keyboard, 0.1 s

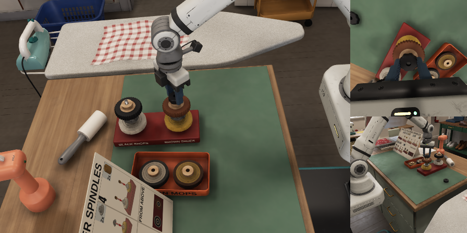R -78 731 700, 0 100 0, 59 0 -81, 36. Base. Camera 903, -8 76 65, 99 10 0

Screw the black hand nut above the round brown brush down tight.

> z18
